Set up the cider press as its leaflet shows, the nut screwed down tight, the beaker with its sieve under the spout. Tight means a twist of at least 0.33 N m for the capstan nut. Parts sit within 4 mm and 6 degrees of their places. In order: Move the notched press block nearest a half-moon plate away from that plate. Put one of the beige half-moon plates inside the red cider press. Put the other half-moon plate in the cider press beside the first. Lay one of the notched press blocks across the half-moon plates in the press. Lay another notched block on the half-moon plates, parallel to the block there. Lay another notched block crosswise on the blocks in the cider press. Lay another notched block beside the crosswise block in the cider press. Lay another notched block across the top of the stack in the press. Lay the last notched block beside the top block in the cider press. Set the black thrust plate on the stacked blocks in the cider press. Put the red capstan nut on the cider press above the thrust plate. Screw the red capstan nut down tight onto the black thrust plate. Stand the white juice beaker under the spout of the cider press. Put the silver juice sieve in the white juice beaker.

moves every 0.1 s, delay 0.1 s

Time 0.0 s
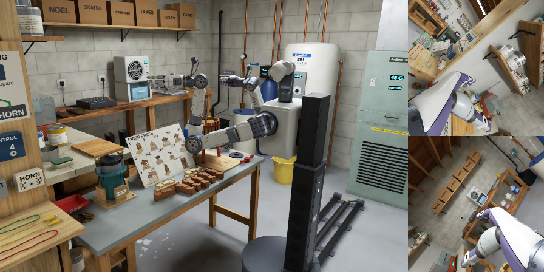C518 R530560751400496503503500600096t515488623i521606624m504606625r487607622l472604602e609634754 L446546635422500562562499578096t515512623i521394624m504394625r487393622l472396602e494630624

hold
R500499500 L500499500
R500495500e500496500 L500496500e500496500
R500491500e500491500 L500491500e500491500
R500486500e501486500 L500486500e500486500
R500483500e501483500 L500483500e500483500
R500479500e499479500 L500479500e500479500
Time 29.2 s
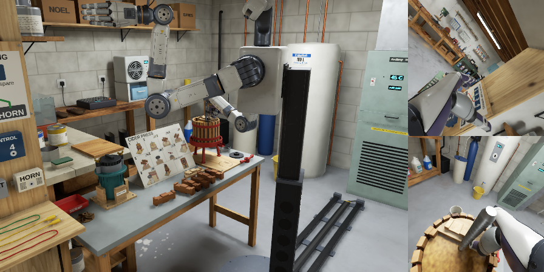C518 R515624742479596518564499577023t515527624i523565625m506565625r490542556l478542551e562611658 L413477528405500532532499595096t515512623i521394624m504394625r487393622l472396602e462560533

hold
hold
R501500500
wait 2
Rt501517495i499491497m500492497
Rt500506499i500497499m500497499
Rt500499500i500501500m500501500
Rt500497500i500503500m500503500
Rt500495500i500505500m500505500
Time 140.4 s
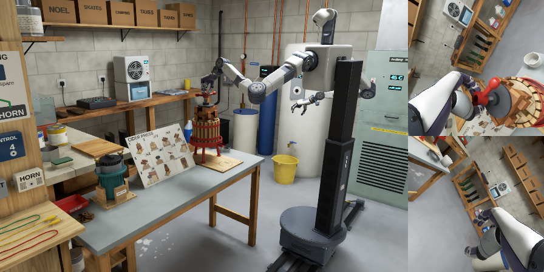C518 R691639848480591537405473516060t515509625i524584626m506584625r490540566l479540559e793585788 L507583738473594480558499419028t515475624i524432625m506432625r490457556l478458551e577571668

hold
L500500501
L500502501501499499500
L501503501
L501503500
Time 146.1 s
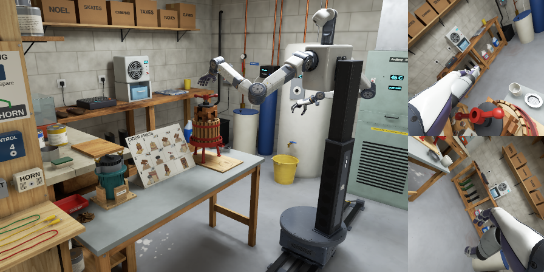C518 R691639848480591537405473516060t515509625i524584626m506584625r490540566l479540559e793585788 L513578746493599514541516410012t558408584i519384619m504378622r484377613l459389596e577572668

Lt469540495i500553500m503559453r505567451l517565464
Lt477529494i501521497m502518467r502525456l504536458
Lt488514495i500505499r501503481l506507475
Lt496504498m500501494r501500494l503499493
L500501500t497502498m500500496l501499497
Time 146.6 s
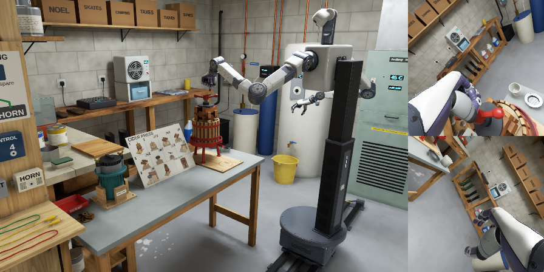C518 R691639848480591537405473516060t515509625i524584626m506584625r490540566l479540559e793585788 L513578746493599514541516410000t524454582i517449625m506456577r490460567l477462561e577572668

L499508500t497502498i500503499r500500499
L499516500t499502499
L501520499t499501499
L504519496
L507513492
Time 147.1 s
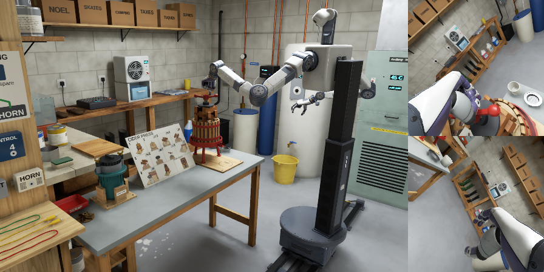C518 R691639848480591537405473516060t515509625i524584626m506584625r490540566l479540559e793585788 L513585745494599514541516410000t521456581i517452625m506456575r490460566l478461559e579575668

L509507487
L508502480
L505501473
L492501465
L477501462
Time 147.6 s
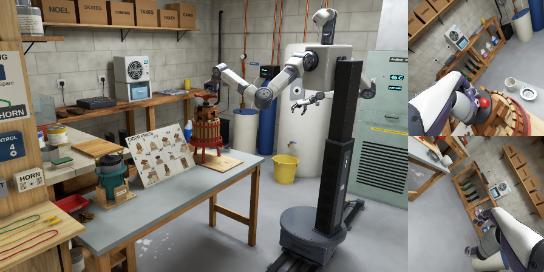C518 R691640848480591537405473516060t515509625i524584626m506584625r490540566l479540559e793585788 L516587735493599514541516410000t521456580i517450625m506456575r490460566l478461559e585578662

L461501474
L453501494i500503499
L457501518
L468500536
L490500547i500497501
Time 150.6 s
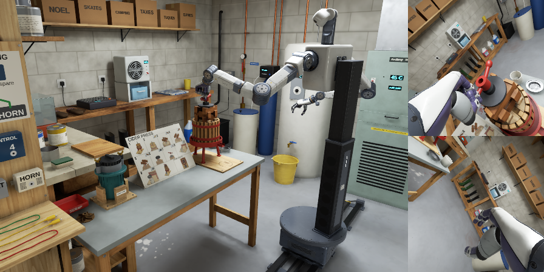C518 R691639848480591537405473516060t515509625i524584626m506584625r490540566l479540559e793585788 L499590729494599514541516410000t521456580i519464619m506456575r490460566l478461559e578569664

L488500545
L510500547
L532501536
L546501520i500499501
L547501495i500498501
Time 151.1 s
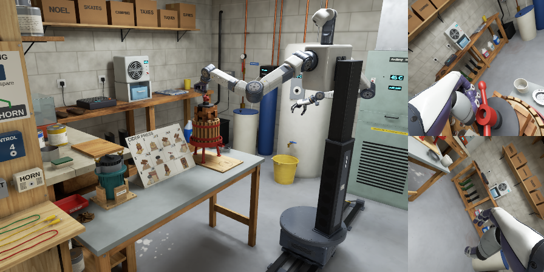C518 R690640848480591537405473516060t515509625i524584626m506584625r490540566l479540559e793585788 L505590748493599514541515410000t521456580i520464619m506456575r490460566l478461559e576572670

L540500475e526509463
L523500459i499498501e525508467
L503501452i498497502
L479502457i498496502
L462502471i498497501
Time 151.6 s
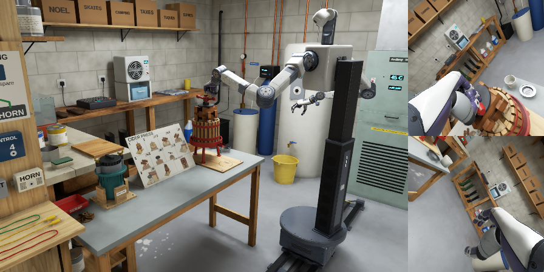C518 R691639848480591537405473516060t515509625i524584626m506584625r490540566l479540559e793585788 L513590729493599515541516410000t521456580i518456623m506456575r490460566l478461559e586574656

L453501494i498497500
L454501515
L468500534
L486500545i498496501
L510500546
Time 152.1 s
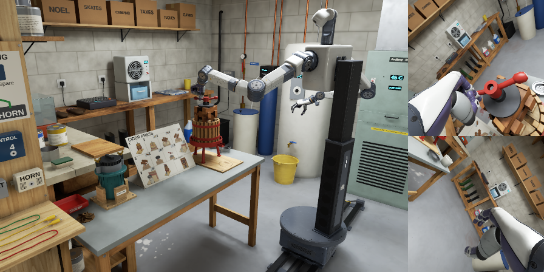C518 R690639848481591537405473516060t515509625i524584626m506584625r490540566l479540559e793586788 L495591738494599514541515410000t521457580i518456623m506456575r490460566l478461559e574568670

L530500538i498495501
L544500518i497494501
L547501497i497494501
L539500475i497494501
L525500459i497493501e527506465
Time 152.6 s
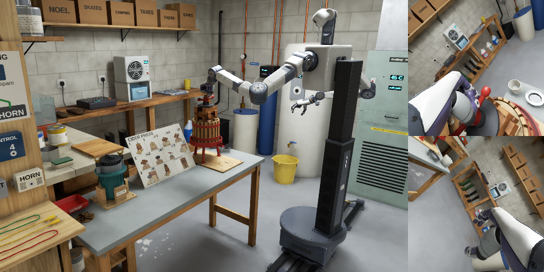C518 R691640848480591537405473516060t515509625i524584626m506584625r490540566l479540559e793586788 L512591746493599514541516410000t521456580i517452625m506456575r490460566l478461559e578571665

L502501454e519504477
L481502456
L462501472i498498500
L453501492
L455501514i498497500
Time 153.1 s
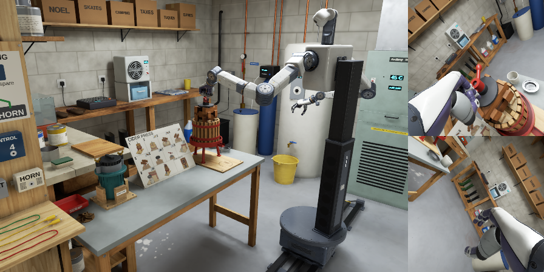C518 R691639848480591537405473516060t515509625i524584626m506584625r490540566l479540559e793586788 L504592727494599515541516410000t521456580i517451625m506456575r490460566l478461559e581569658

L465501532
L486500545
L509499548
L531500538
L542501521
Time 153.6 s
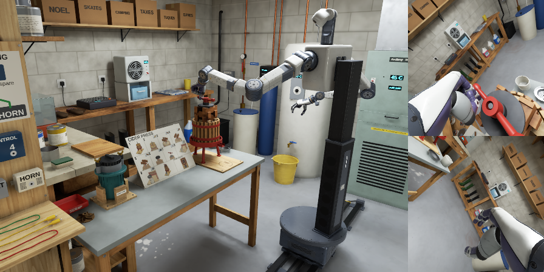C518 R690640848480591537405473516060t515509625i524584626m506584625r490540566l479540559e793586788 L500592746494599514541515410000t521456580i517452624m506456575r490460566l478461559e574568670

L540501504i497495501
L529500492i497495501
L515500492
L505500497
L500500500i498499500
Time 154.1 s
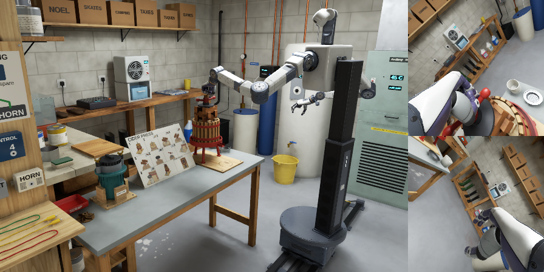C518 R691639848480591537405473516060t515509625i524584626m506584625r490540566l479540559e793585788 L513592746493599514541516410000t521456580i517449625m506456575r490460566l478461559e579570661

Li499499500
Li500501500
L502500498
L503500496i500501500
L504500495i500503499
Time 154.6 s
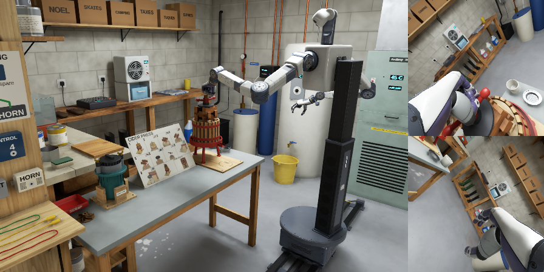C518 R691640848480591537405473516060t515509625i524584626m506584625r490540566l479540559e793586788 L513592746493599514541516410000t521456580i517449626m506456575r490460566l478461559e580570661

L504500495
L504500495i500504499
L504500495
L504500495
L503500494i501505498
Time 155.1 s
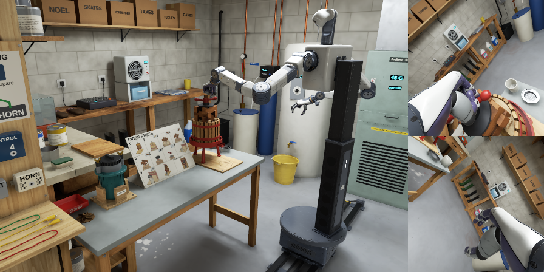C518 R690640848480591537405473516060t515509625i524584626m506584625r490540566l479540559e793586788 L515592743493599514541516410000t521456580i517450625m506456575r490460566l478461559e582570658

L503500494
L503500494
L503499493i500503499
L502499493i500505499
L502499493
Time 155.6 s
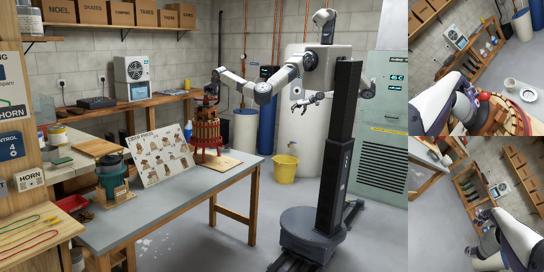C518 R690640848480591537405473516060t515509625i524584626m506584625r490540566l479540559e793586788 L516592741494599514541516410000t521456580i516446626m506456575r490460566l478461559e583570656

L501500492
L501501492i502510497
L500500491i502511496
L500500490i502512496
L500500490i502515495
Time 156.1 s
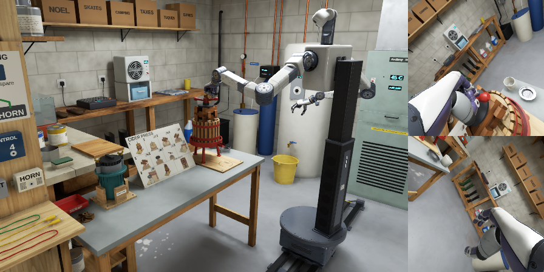C518 R691640848480591537405473516060t515509625i524584626m506584625r490540566l479540559e793586788 L517592738494599515541516410000t521456580i516445627m506456575r490460566l478461559e585571655

L499500490i502517494
L498500489i503519493
L500500498500500500500i503520493
L500500499i504521493
Li504520492
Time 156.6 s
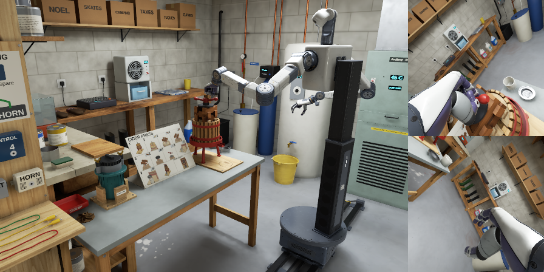C518 R690640848480591537405473516060t515509625i524584626m506584625r490540566l479540559e793586788 L517592738494599515540516410000t521456580i516448626m506456575r490460566l478461559e585571654

hold
Li503518493
hold
Li503519492
L500490498499499500500i502519492
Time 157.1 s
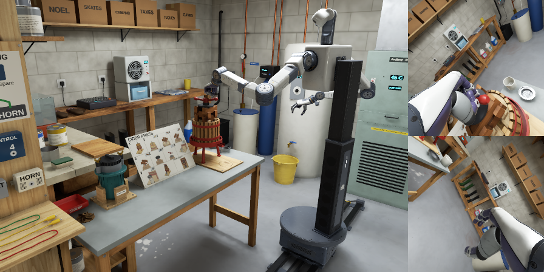C518 R690640848480591537405473516060t515509625i524584626m506584625r490540566l479540559e793586788 L517592738494599515541516410000t521456580i519449626m506456575r490460566l478461559e585571654

L500478503i502520491
L499472507
L502478512i502509495
L504497526501495498500i500498501
L508517540501489496500i499495503
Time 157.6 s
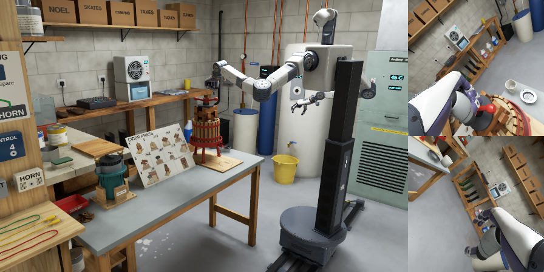C518 R691639847480591538405473516060t515509625i524584626m506584625r490540566l479540559e793586788 L517583742494599514542515411000t521457581i519464619m506456575r490460566l478461559e581566656

L509533545501485494500i499493503
L509539543502482493500i499493503
L507543538503480493500i499495502
L506546535504479493500
L503549532504478493500
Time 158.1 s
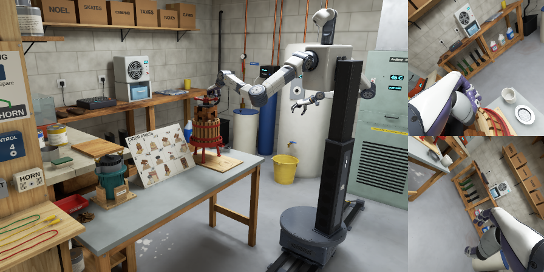C518 R691639848480591537405473516060t515509625i524584626m506584625r490540566l479540559e793586788 L522604766502598518572511431000t521456580i517453624m506456575r490460566l478461559e580579672

L501552531505476492500
L499552528506476493500
L499553526506476494500
L497554524507476494500
L496554523507477495500
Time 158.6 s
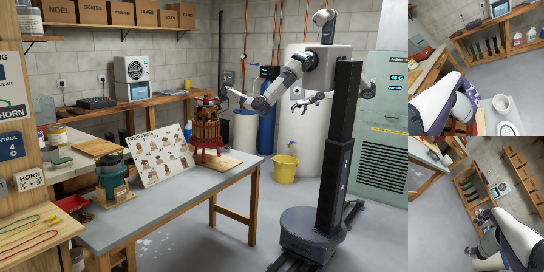C518 R691639848480591537405473516060t515509625i524584626m506584625r490540566l479540559e793586788 L522629781505596529594505465000t521456580i517452625m506456575r490460566l478461559e588594688

L496555523507478496500
L495555523507479497500
L496554521506481497500
L498552518505484498500
L500544512503489499500
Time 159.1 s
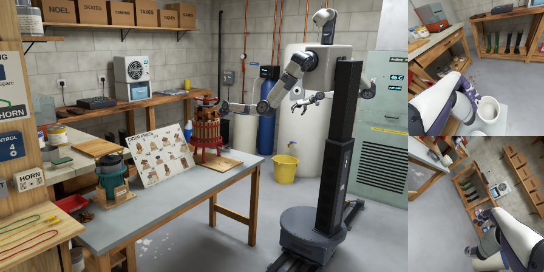C518 R691640848480591537405473516060t515509625i524584626m506584625r490540566l479540559e793586788 L519660794498590543600500504000t521456580i517452625m506456575r490460566l478461559e601603715

L501533506502494500500
L500519501
hold
hold
hold
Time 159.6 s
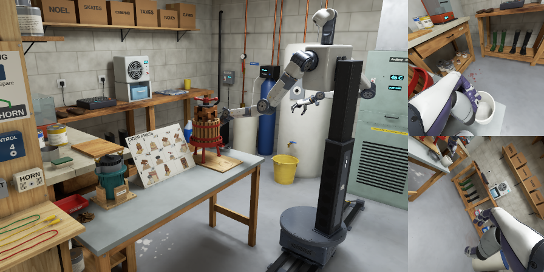C518 R691639848480591537405473516060t515509625i524584626m506584625r490540566l479540559e793586788 L519669796496590544600500509000t521456580i517452625m506456575r490460566l478461559e602602722

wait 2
Lt500500501i500499500
Lt500500513i499487503m500500508
Lt497514535i500470505m499495527
Lt495541541i501455502m499469545l501500500
Lt495552527i506455498m501446539
Lt498538508i504475497m502451520
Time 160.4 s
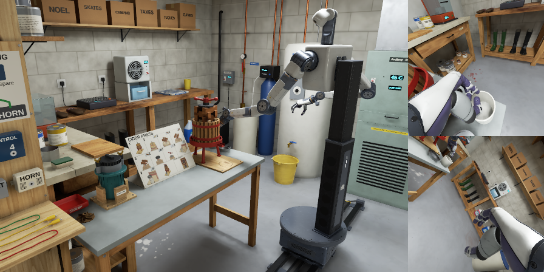C518 R691639848480591537405473516060t515509625i524584626m506584625r490540566l479540559e793586788 L519669796496590544600500509039t517482622i518417629m506439615r490460566l478461559e602602721

Lt499518498i503484496m500471503
Lt500507498i502492498m500485500
hold
Lm500496500
hold
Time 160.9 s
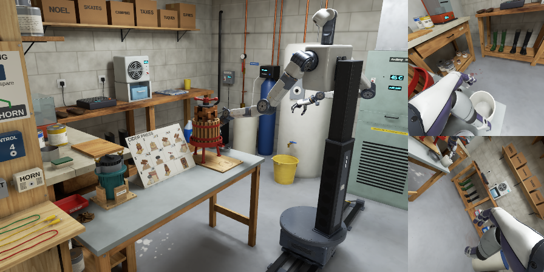C518 R691639848480591537405473516060t515509625i524584626m506584625r490540566l479540559e793586788 L519669796496590544600500509096t515512623i523395624m506394626r490460566l478461559e602602721

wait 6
L501502500
L503509502
L505517503
L504520503
L501519501t500491501i500508501m500505500
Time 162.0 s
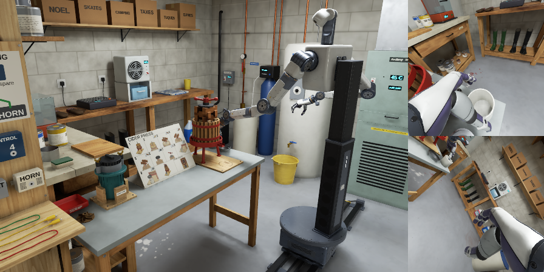C518 R691639848480591537405473516060t515509625i524584626m506584625r490540566l479540559e793586788 L520673797496590544600499509096t515512623i523394624m506394625r490460566l478461559e602601723

L500515500
L501510500i501506501m500505500
L501505500m500505500
Li500501500
Lm500503500
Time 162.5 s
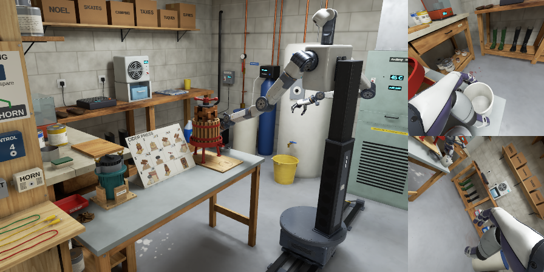C518 R691639848480591537405473516060t515509625i524584626m506584625r490540566l479540559e793586788 L520680797496590544600500509086t515503624i524403626m506401625r490460566l478461559e601599728

Lt500493500i500504500m500505500
Li500505500m500505500
Lt500493500m500505500
Lt500493500i500504500m500505500
Lt499498500i500499500m500505500
Lt500496501i500501500m500501500
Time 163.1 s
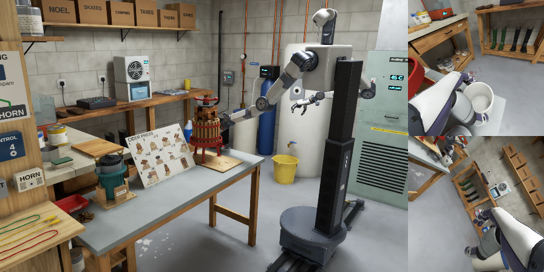C518 R691639848480591537405473516060t515509625i524584626m506584625r490540566l479540559e793586788 L520680797496590544600500509074t515497624i524407625m506409625r490460566l478461559e601599728

Lt500490501i500504501m500503500r500500498l501500499
Lt501484500i499507501m500506500r500500497l501500497
Lt500483499i499508500m500508499r500500497
Lr500500497l501500497
Lr500500497
Lr500500497l501499498
Lr500500497l500500498
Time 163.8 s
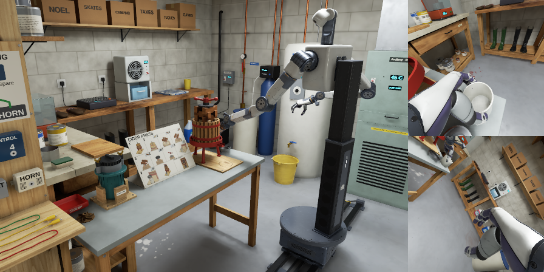C518 R691639848480591537405473516060t515509625i524584626m506584625r490540566l479540559e793586788 L520680797496590544600500509071t515495624i524408625m506409625r490460561l479461555e601599728

L499497500
L499486500t501484500r500499497l500500498
L501474499500499501500
L511468492500496500500e516518471
L522468484500493500500r499499499l500499499e518519461
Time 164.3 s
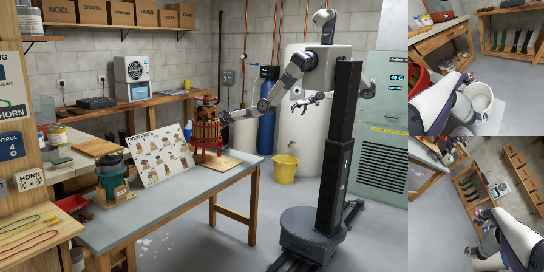C518 R690640848480591537405473516060t515509625i524584626m506584625r490540566l479540559e793586788 L521672797495590544599500511071t515495624i524408625m506409625r490459557l479460552e603602724

L534474473500490500500e528521457
L541483463501487500500e536520458
L542492456501484500500r500498499l500499499e535516456
L539497453500483500500e535511460
L535502450500483499500e529506461
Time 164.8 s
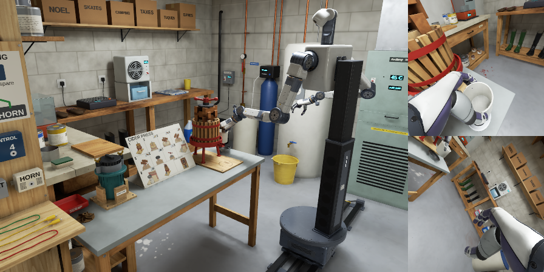C518 R691640848480591537405473516060t515509625i524584626m506584625r490540566l479540559e793585788 L539662779485589542594500533071t515495624i524408625m506409625r490458556l478459551e619612702

L532505447500482499500e528503462
L526507445500481500500e529501467
L522508444500481500500e524498468
L517509442499481500500e518495468
L512510441499481500500e518494472
